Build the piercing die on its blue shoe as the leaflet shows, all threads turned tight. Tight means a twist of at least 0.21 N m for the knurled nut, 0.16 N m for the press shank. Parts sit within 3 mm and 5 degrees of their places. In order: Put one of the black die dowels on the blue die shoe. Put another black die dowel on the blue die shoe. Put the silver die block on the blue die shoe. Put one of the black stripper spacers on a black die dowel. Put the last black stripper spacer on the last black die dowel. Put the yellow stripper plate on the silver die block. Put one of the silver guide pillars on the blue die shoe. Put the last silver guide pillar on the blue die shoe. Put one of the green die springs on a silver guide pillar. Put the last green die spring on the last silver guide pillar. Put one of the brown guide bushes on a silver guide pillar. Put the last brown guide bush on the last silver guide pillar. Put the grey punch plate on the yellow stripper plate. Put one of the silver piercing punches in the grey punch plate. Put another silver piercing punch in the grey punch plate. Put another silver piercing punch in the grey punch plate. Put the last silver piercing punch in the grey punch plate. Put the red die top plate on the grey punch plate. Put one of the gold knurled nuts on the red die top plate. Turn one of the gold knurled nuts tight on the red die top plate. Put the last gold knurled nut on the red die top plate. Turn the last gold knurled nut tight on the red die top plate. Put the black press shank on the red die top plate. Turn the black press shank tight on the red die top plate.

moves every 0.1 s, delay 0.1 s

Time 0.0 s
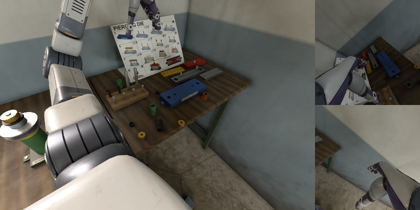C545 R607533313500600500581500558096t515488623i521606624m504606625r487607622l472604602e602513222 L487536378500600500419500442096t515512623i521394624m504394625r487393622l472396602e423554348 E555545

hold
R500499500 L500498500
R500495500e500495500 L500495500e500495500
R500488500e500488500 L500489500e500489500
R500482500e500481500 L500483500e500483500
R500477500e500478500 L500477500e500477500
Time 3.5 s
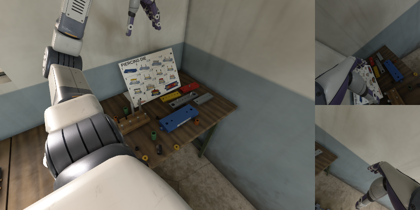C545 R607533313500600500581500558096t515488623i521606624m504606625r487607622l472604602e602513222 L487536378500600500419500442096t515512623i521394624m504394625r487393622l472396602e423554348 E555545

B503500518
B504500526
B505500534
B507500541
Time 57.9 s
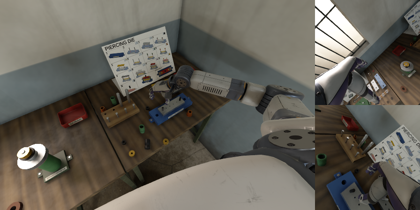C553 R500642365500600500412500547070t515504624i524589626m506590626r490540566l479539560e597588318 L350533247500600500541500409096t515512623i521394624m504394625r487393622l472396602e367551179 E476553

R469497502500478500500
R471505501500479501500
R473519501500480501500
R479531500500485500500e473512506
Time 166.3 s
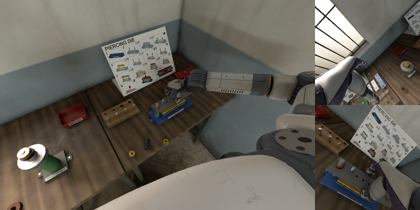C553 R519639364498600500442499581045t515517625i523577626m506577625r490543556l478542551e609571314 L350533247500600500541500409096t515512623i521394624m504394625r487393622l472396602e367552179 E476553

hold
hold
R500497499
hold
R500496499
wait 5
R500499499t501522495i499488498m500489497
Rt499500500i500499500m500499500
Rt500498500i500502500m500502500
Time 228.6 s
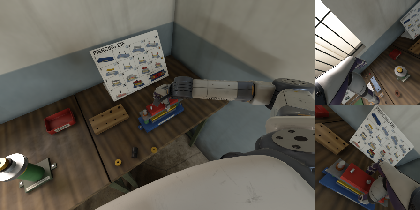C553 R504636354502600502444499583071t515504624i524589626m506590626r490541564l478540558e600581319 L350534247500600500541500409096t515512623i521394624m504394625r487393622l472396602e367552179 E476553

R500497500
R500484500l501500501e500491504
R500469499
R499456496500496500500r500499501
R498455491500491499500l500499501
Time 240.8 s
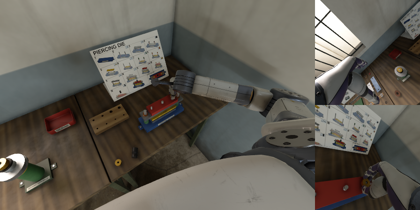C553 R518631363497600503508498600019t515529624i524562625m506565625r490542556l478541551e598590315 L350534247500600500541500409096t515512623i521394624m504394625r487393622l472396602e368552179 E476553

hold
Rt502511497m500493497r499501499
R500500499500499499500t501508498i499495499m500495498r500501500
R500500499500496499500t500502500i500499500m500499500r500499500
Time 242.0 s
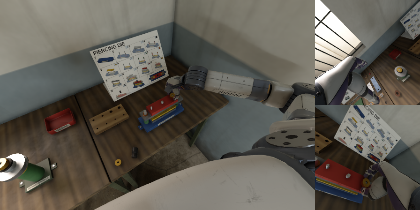C553 R517631363499600502448498585031t515524624i524569626m506570625r490542558l478540553e609578312 L350534247500600500541500409096t515512623i521394624m504394625r487393622l472396602e367552179 E476553

R500499501501457500500t499500500l500500503
R500499502501458500500r500499505
R500501501501457500500r500500502l500500502
R500501501500460500500r500500502
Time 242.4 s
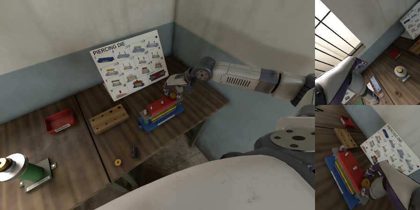C553 R518630363499600502409498542031t515524624i524570626m506570625r490540564l479539557e611571312 L350534247500600500541500409096t515512623i521394624m504394625r487393622l472396602e367552179 E476553

R500501501500463500500l501500502
R499501500500473501500
R499501500500485501500l500500501
R500500500
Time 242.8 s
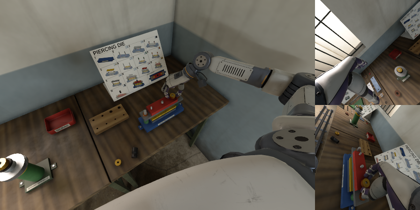C553 R517631363498600502400498495031t515524624i524570626m506570625r490540566l479539559e606575316 L350534247500600500541500409096t515512623i521394624m504394625r487393622l472396602e367552179 E476553

hold
hold
Rt500505500i500494500m501495500
R500501500501501499500
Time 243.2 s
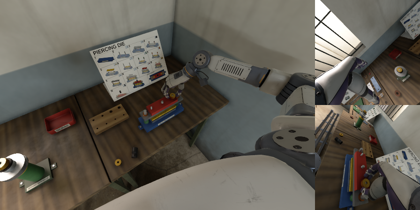C553 R517631363497600502400497491031t515524624i524570626m506570625r490540566l478539560e605575317 L350534247500600500541500409096t515512623i521394624m504394625r487393622l472396602e367552179 E476553

R500500500501502499500i500494500m500495500
R500500500500502500500t500499500i500494500m500495500
R500500500500502500500i500494500m500495500
R500500500500503500500t500502499i500498499m500499499
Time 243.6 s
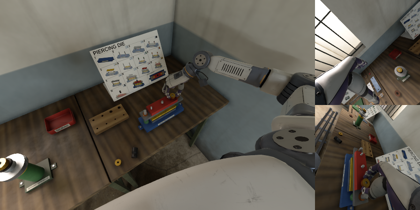C553 R518631363498600502400498493023t515526625i524563626m506564626r490540566l478539560e606575317 L350534247500600500541500409096t515512623i521394624m504394625r487393622l472396602e367552179 E476553

R501500500500511500500t501509498i499497498m500498498r500500499l500501499
R501500500499520501500t501515497i499495498m499496498r500500497l501500497
R501500500499531501500t502516496i499493498m499494498l501501497
R501500500499538500500i499492498r500500497
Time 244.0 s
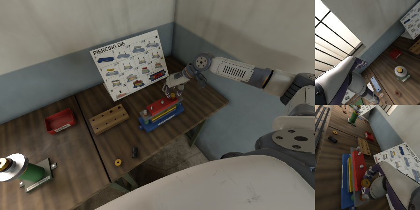C553 R518631363498600502400498506020t515528624i524562625m506564625r490540565l479539558e608574315 L350534247500600500541500409096t515512623i521394624m504394625r487393622l472396602e367552179 E476553

R500500500499542500500m500492497r500500497l501501498e509502489
R500500500499543501500i498491497r500500497l500500498e504515489
R500501500499546501500r500500497l500500498
R500500500500548501500
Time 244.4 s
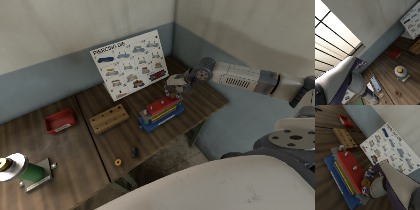C553 R518631363499600501417498555019t515529624i524561626m506564625r490540561l479540555e611574311 L350534247500600500541500409096t515512623i521394624m504394625r487393622l472396602e368552179 E476553

R500500500500550501500r500501497l500501498
R500500500500552501500
R501500500499550501500
R501500500499543500500r499501498l500501498
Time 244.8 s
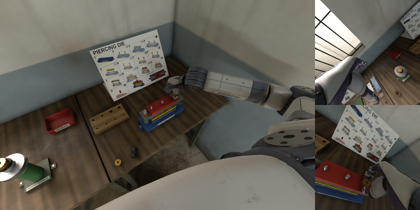C553 R518631363498600502467497594019t515529624i524561626m506564625r490541558l479541553e606584311 L350533247500600500541500409096t515512623i521394624m504394625r487393622l472396602e367552179 E476553

R501500499499532500500
R500499499499518499500
Rr500502499
hold
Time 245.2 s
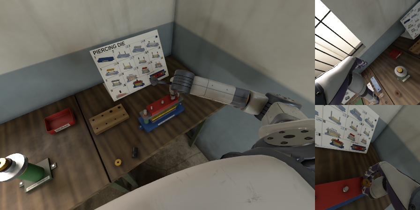C553 R518631363498600502511498599019t515529624i524561626m506564625r490542556l478542551e597594314 L350533247500600500541500409096t515512623i521394624m504394625r487393622l472396602e368552179 E476553

hold
R501499499500496500500t501511497i499493498m500494498
R500499499500491500500t501505499i499497499m500497499
R501498499500482500500t500499500i500501500m500501500
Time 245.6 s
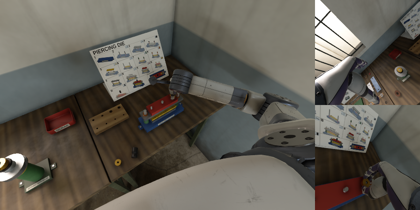C553 R518631363498600502511498599019t515528624i524562626m506564625r490543556l478542551e596594314 L350533247500600500541500409096t515512623i521394624m504394625r487393622l472396602e367552179 E476553

R500498499501473500500t499497500i500503500m500503500
R500498499501463500500t499495500i500504500m500505500
R500499499501456499500t499495500i500508499m500505500r500499502l500499503
R501499500501452499500t500498500i500505499r500497504
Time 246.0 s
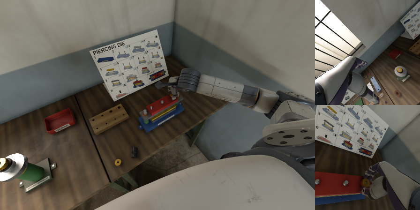C553 R517630363498600502479497598026t515525624i524565626m507567625r490543556l478542551e603587312 L350533247500600500541500409096t515512623i521394624m504394625r487393622l472396602e367552179 E476553

R500500500500451499500i500503500r500497505l501498506
R500500501500453500500t500501500r500497504
R500499501501455501500r500500505l500500503e505481503
R501499501501457501500l500500502
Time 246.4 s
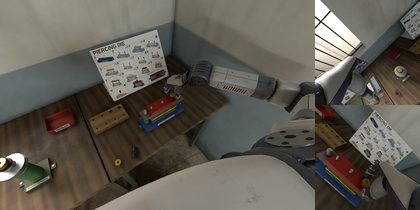C553 R517630363500600501425499566032t515523624i524571626m506570625r490540561l479539557e611577310 L350533247500600500541500409096t515512623i521394624m504394625r487393622l472396602e367552179 E476553

R501500501501457500500r500501503l500500502
R500501501501459500500r500500502
R499502501501462500500
R499501501500472500500
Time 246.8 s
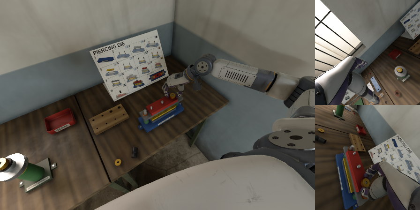C553 R518631363499600502401498516032t515523624i524571626m506570625r490540565l478540559e609575313 L350533247500600500541500409096t515512623i521394624m504394625r487393622l472396602e367552179 E476553

R499501500500485500500
hold
hold
hold
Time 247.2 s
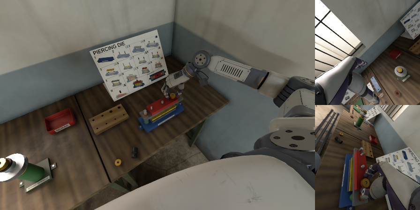C553 R518631363498600502400498491032t515523624i524571626m506570625r490540566l478540559e605578316 L350534247500600500541500409096t515512623i521394624m504394625r487393622l472396602e367552179 E476553

Rt500504500i500494500m500495500
R501500500500501500500
R501500500500502500500t500504500i500494500m500495500
R501500500500502500500t500499500i500494500m500495500
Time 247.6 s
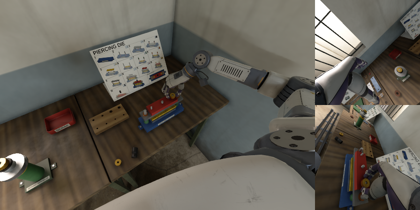C553 R518631363498600502400498491026t515526624i524566626m506567625r490540566l478540559e605578316 L350534247500600500541500409096t515512623i521394624m504394625r487393622l472396602e367552179 E476553

R500500500500502500500i500494500m500495500
R500501500500503500500t500502500i499498500m500499500
R501501500500511500500t501508498i499497498m500497498r500500499
R501501500499520500500t501513497i499495497m499495497r500500497l501500498
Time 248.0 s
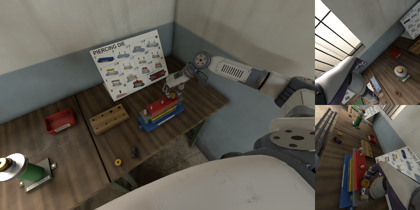C553 R518631363498600502400498494023t515525624i524562626m507563626r490540566l478540559e606578316 L350534247500600500541500409096t515512623i521394624m504394625r487393622l472396602e368552179 E476553

R501500500499532500500t501510498i499495498
R501500500499539500500t501509498i499494499r500500497l501500497e512498487
R500500500500544501500t501508498i499495499r500500497e509511484
R500500500500546501500t501509498i499493498m500493498r500500497l500500498e503522485
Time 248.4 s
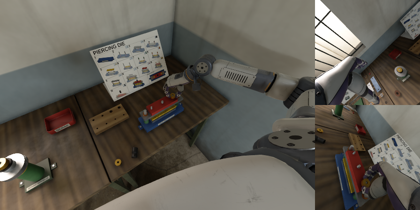C553 R518631363499600501405498530020t515528624i524562625m506564625r490540563l479540557e610575312 L350534247500600500541500409096t515512623i521394624m504394625r487393622l472396602e367552179 E476553

R501500500499547501500t501511497m500493497r500500497l500500498
R501500501499549501500t502512497i499493498m500492497l500501498
R501500501500551501500r500501497l500501498
R501500500500553501500l500501498
